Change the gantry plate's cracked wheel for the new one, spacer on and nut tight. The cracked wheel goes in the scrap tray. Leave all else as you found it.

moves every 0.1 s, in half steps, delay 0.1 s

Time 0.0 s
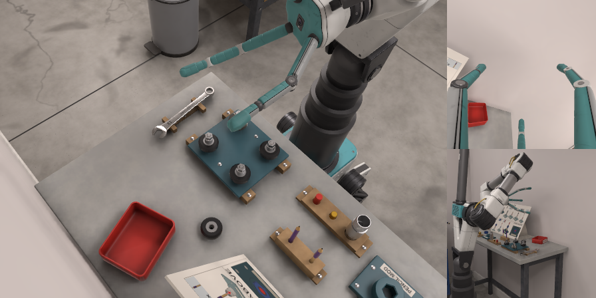C559 R497591335411507456455491589175t500404700i583548700m417548700e502532404

R504498500
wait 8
R502500502496500498500
R499514514482502479500t500506500i495497500m505497500e495490520
R496530528461506455500t500512500i490494500m510494500e493478540
R495544544443512434500t500512500i490494500m510494500e493464564
R494554554430518418500t500511500i491495500m509495500e474474574
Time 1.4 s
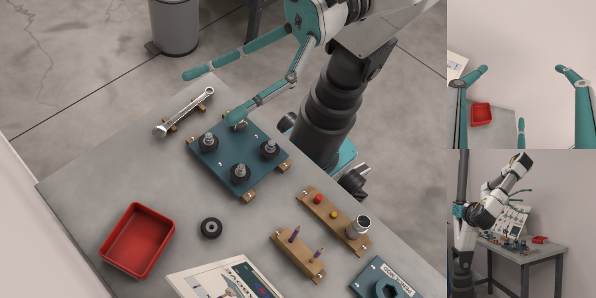C559 R496594338412514455456508590160t500414700i575543700m425543700e501529409

R492560558426524412500t500511500i490495500m510495500e450490578
R490564557425532408500t500511500i491495500m509495500e432506579
R488566555427538408500t500511500i491495500m509495500e414528576
R490566553431544409500t500511500i491494500m509494500e400548577
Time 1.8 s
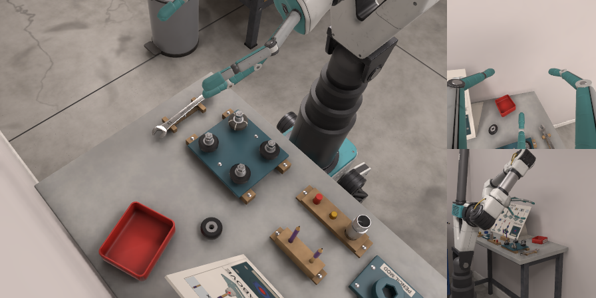C559 R495606347418537456484558580132t500428700i563537700m437537700e493528421

R490566553435552409500t500511500i491494500m509494500e392566576
R488566553439558411500t500511500i490494500m510494500e388576580
R488568551443564411500t500511500i490495500m510495500e396584580
R488568549444568414500t500511500i490495500m510495500e403590587
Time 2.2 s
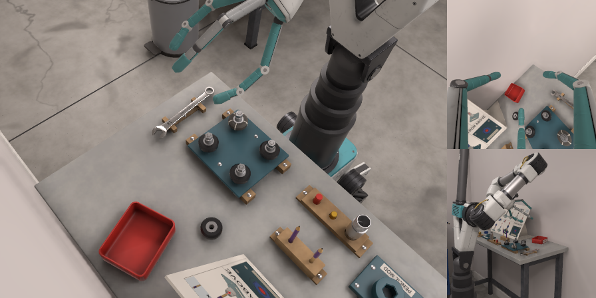C559 R493618356431560460538578550103t500443700i551529700m449529700e476539433

R488570549450574416500t500512500i490494500m510494500e409598589
R486570549454578416500t500512491i490494497m510494497e417612594
R486570547460582419500t500512480i490494487m510494487e425616595
R486572547466586421500t500512470i490494476m510494476e436612599
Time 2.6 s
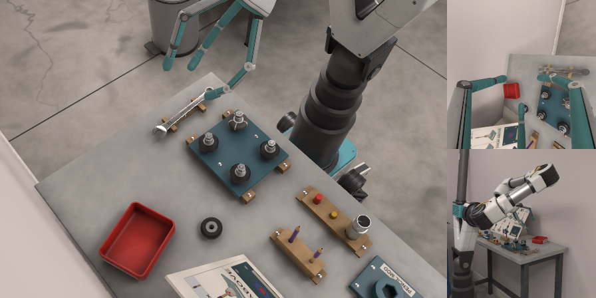C559 R492633365451580465586552499065t500463689i535520695m465520695e463555447

R487574545472590424500t500511479i490494473m510494473e451606597
R487574545478592424500t500511489i491495482m509495482e464600602
R487568539485586433500t500510498i492495492m508495492
R489558533490574443500t500506500i494497499m506497499
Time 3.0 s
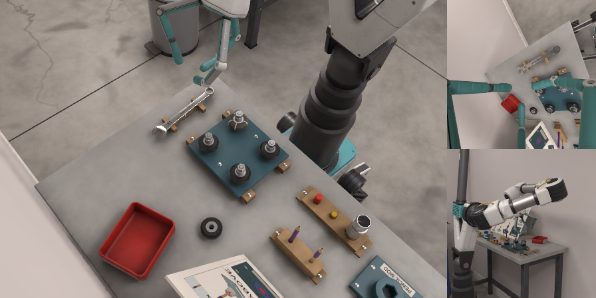C559 R491644372470591471588515455038t500476668i523513668m477513668e456571461

R494538522495550463500t500503500i496498500m504498500
Rt500502499i498499499m502499499
Rt500506497i494496497m506496497
R504500500500502498500t500501499i499499499m501499499
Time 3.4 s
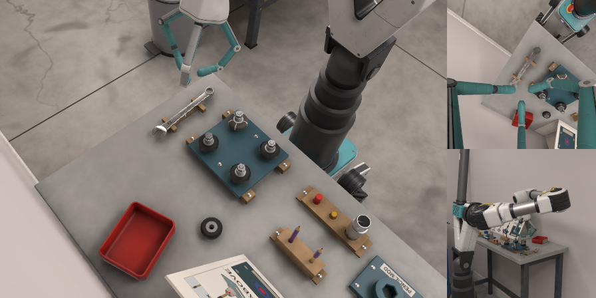C559 R490651376481595475574497433026t500482667i517510667m483510667e455577467

Rt500498501i500500501m500500501
hold
hold
hold
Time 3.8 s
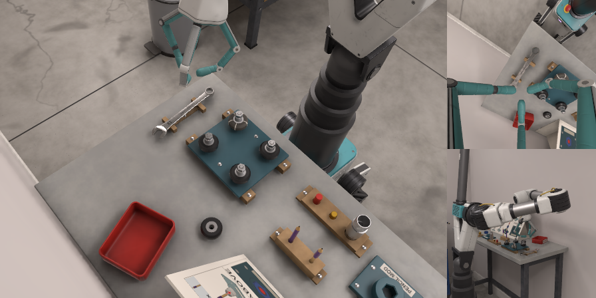C559 R490651376482595475574496432025t500481667i516509667m484509667e455577467

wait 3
R498492494504500496500
R493490487507500492500
R491504485513500489500
R491526487517498483500
R493562489524498476500
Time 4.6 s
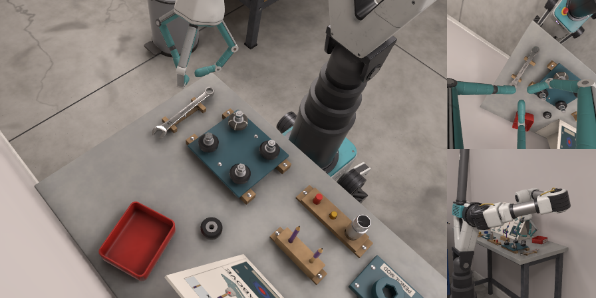C559 R489651374487597481574496432025t500481667i516509667m484509667e454578465

R493590491530498468500
R494598494528498472500e487556463
R496586496522498480500e490548471
R502556498513498489500e493528487
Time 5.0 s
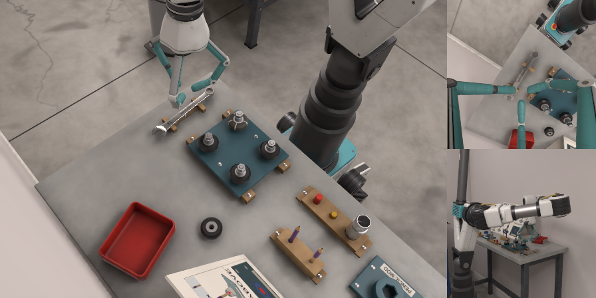C559 R489666374503600496574495432025t500481667i516509667m484509667e452586458

hold
hold
hold
hold
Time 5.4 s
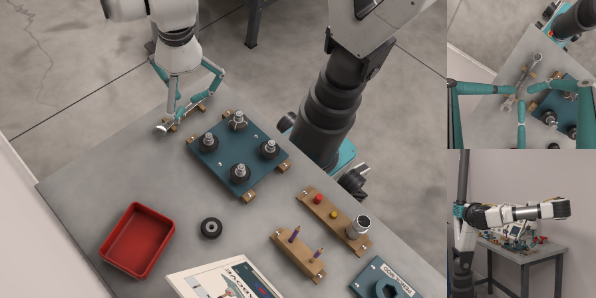C559 R489670374505600498574495433025t500481667i516509667m484509667e452588457

R502498500500500500500
hold
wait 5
R504518498
R504538498
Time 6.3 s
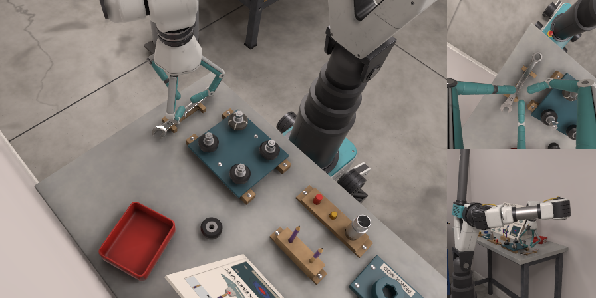C559 R489670374505600498574495433025t500481667i516509667m484509667e452588457

R504550498
R502546498
R502534498
R502524500
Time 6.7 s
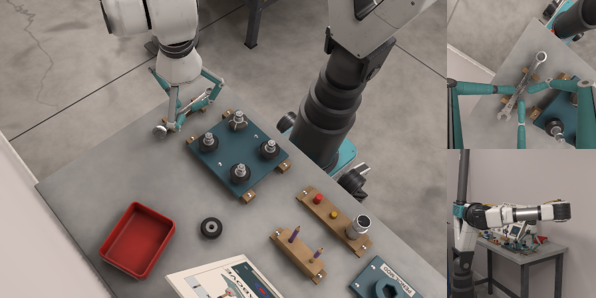C559 R489678374505600498574495433025t500481667i516509667m484509667e451591456

hold
hold
hold
hold
hold
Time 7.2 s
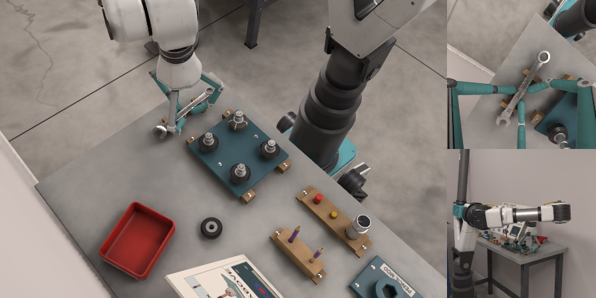C559 R489679374505600498574495433025t500481667i516509667m484509667e451592456

R504498498
R506496498
hold
hold
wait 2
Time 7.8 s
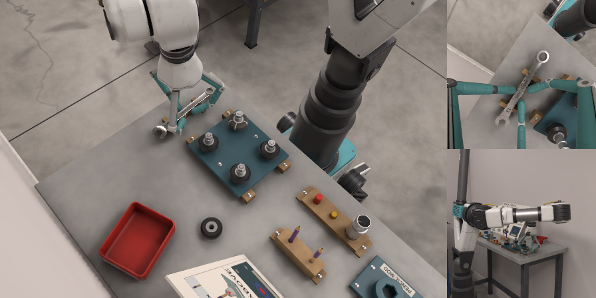C559 R489679374505600498574495433025t500481667i516509667m484509667e451592456

R502496500
R500494500
R500496500
R500500500
R502502500
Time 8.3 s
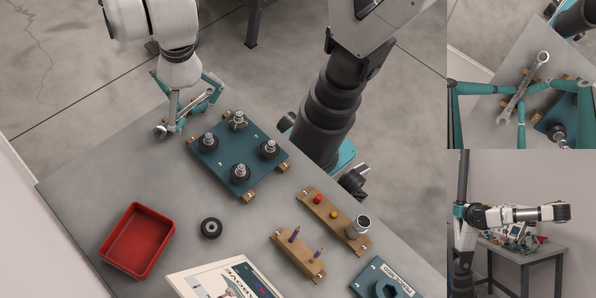C559 R489679374505600498574495433025t500481667i516509667m484509667e451592456

hold
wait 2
R502496500
R502494500
R502496500
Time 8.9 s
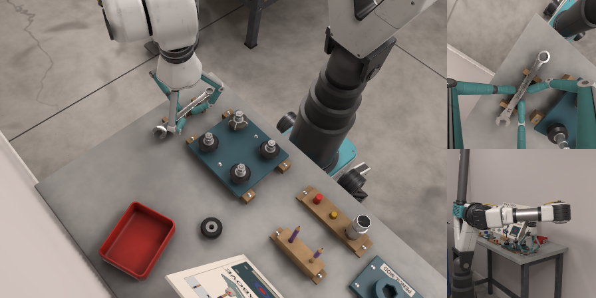C559 R489679374505600498574495433025t500481667i516509667m484509667e451592456

R504500500
hold
hold
hold
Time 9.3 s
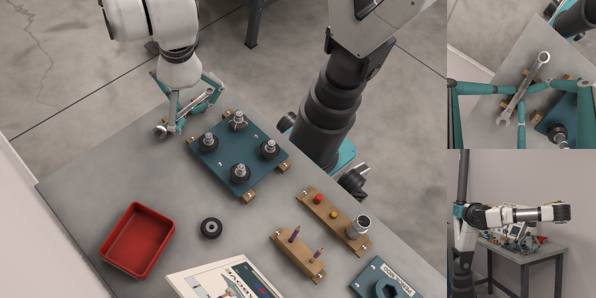C559 R489679374505600498574495433025t500481667i516509667m484509667e451592456

R502498500
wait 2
Rt500505500i496498500m504498500
hold
Rt500505500i496498500m504498500
Rt500499500i496497500m504497500
Ri496497500m504497500
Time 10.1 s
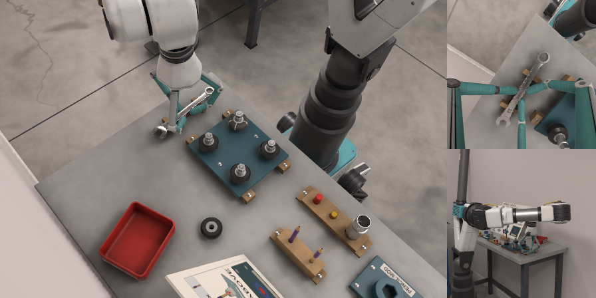C559 R489679374505600498574495433018t500485668i513508668m487508668e451593456

Ri496497500m504497500
Ri501500500m504497500
Rm504497500
Rm505497499
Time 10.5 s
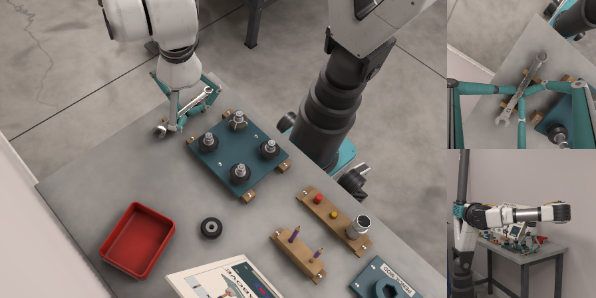C559 R489679374505600498574495433014t500482668i511507668m492506668e451592456

Rt500502499i498498499m501498498
Rt500505497i494496497m503497497
Rt500508496i492495496m505495496
Rt500508496m506494496
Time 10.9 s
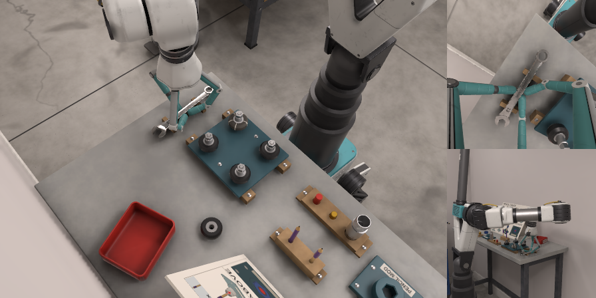C559 R489679374505600498574495433011t500483667i508505667m494505667e451593456

Rm505495496
hold
hold
hold
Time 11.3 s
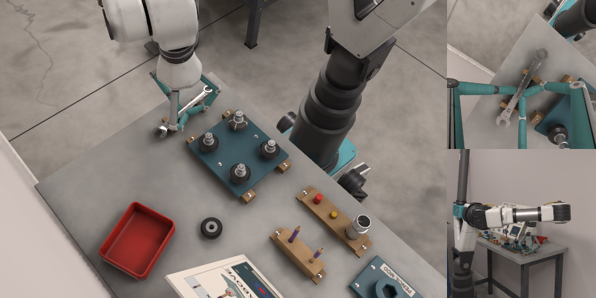C559 R489680374505600498574495433008t500483667i506505666m496505666e451593456

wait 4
R504478500500496500500
R508454503500490502500
R516428505500478504500i498496498m503494497
R525412512500466506500e508454505
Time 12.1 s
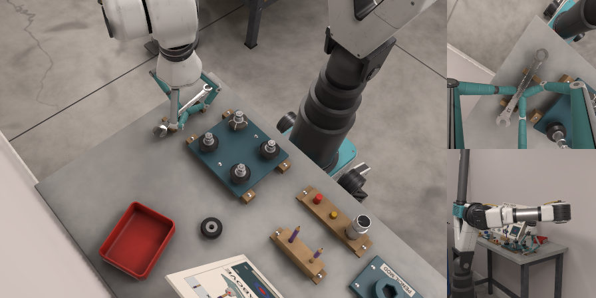C559 R489674375505600498577495436008t500483667i506505666m496505666e451590456

R539420519502458506500i496496498m504495497
R554434526502456506500
R575462538504452506500
R595480549504450506500
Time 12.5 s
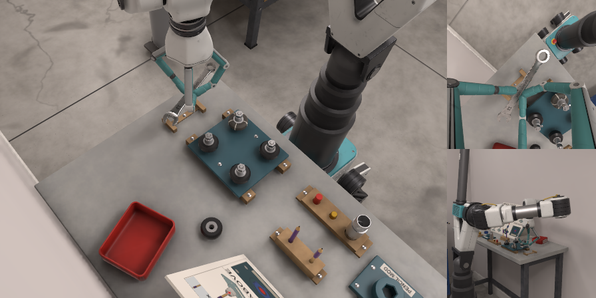C559 R495664378502600499588498453008t500484667i506505666m496505667e452584456

R604492554504448506500
R604500556504450506500e503488466
R589510547504456504500e503494462
R568518535504466502500e503500466
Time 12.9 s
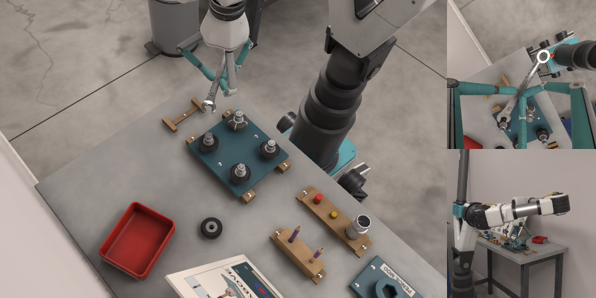C559 R510663386498600501598502479008t500484667i506505666m496505667e453581449

R543516521504478500500e502502478
R523510512502488500500
hold
hold
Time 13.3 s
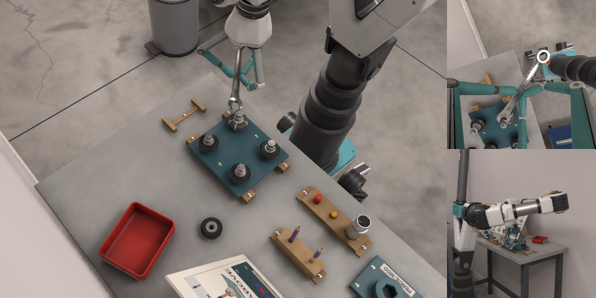C559 R517666390497600502600503492008t500484667i506505666m496505667e453581446

hold
R502498498
hold
hold
R502498498
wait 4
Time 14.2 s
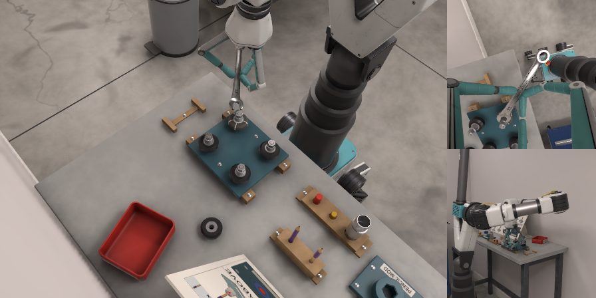C559 R517666390497600502600503492008t500484667i506505666m496505667e453581446

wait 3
R496482496500506500500
R487470489498512500500
R466466477496524500500
R444472466494536500500
R419482452492550501500
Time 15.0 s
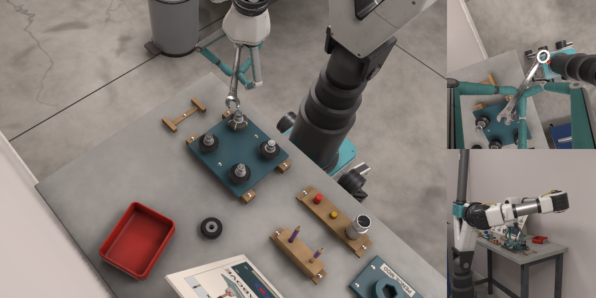C559 R514662388498600501599503484008t500484667i506505666m496505667e453580449

R400492440492560501500
R398502440490564499500
R406516445490562499500e498516530
R427542458490560499500
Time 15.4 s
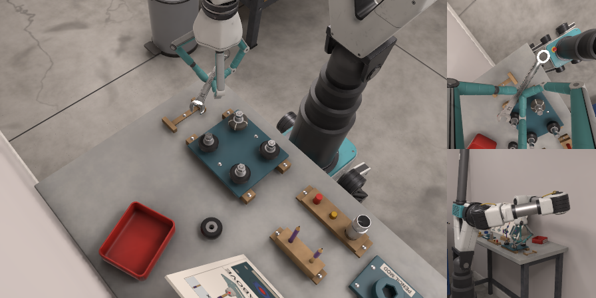C559 R497662377498600497587500450008t500484667i506505666m496505667e452582455

R448566470492556499500
R469576480492548497500
R481570489494536498500
R492546493496522500500
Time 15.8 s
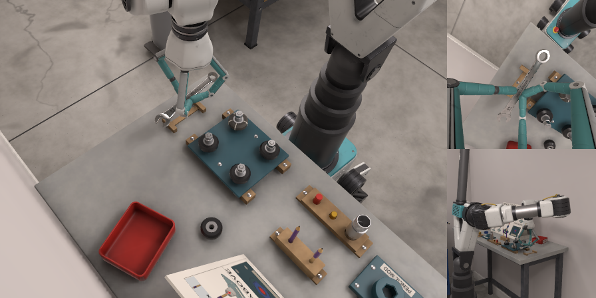C559 R489671373498600494571497430008t500484667i506505666m496505667e452588456

hold
hold
hold
R502498500
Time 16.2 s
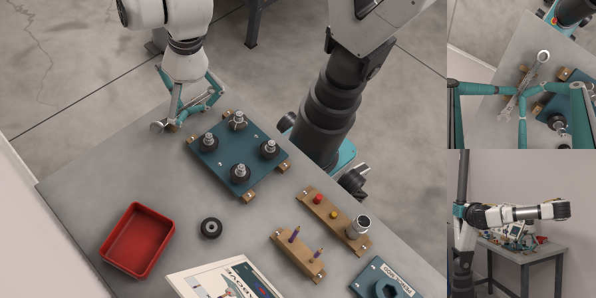C559 R489676373497600493566496425008t500484667i506505666m496505667e451589456

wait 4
R504496502
hold
hold
hold
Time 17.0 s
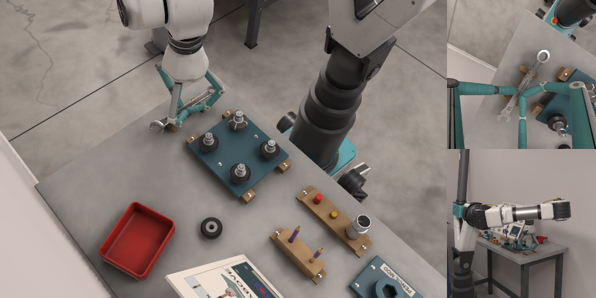C559 R489676373497600493566496425008t500484667i506505666m496505667e451589456

R502498498
hold
R502502498
R502508500498500498500
R502514500496500498500
R500516500494500498500
R502514500494500498500
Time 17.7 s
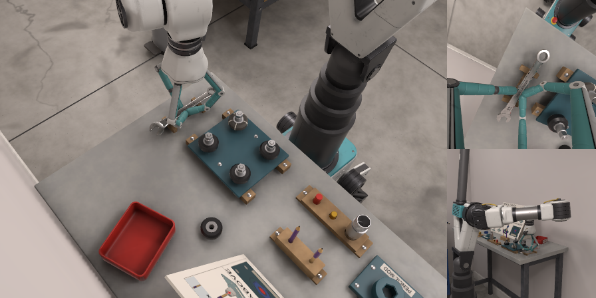C559 R488677373498600491566495425008t500484667i506505666m496505667e451591458

hold
Rt500505497i498497497m503496497
Rt500502499i503500500m497499499
Rt500499500i509503501m490503500
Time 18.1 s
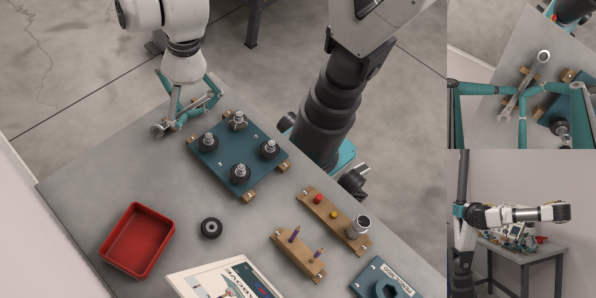C559 R489679373499599489566492425008t500484667i506505666m496505666e451592459

Rt500498501i510504502m488504501
Rt500498501i509504502m489504502
Rm495502501
Ri501500500m499501500
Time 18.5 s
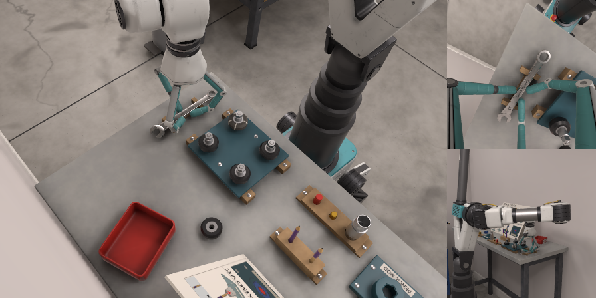C559 R489679373499599489566492425025t500481668i516510668m483509668e451592459

Rm501500500
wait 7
R502496500508498495500
R502494500517496489500
R502498500517496489500
R502504500
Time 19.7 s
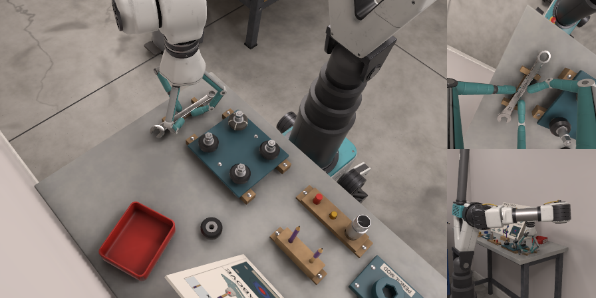C559 R489679373502600494567494426025t500481668i517509668m484510668e451592456

R502506500
hold
hold
hold
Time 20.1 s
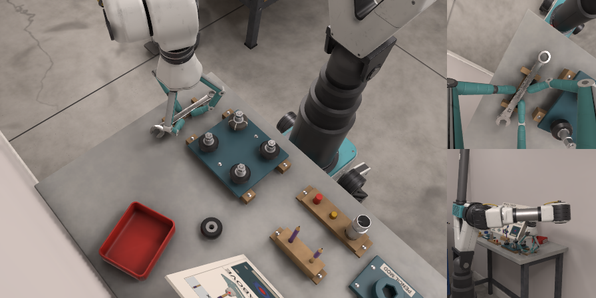C559 R489680373505600497567495426025t500481668i517509668m484510668e451593455

hold
R504494500
R504492500
R504494500
R504500500
